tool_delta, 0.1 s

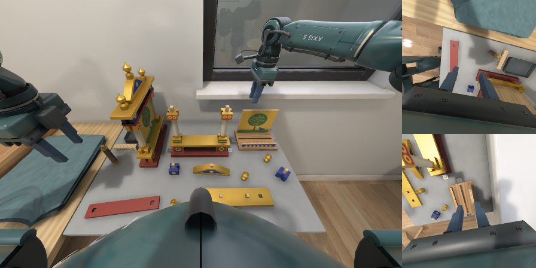R 208 277 470, -2 100 0, -1 0 100, 26. L -328 261 207, 0 100 0, -1 0 100, 48. Base. Head 0 46. Camera 492, 0 72 70, 100 0 0

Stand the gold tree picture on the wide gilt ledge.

R480506505500498500500 L500500500 B500500500
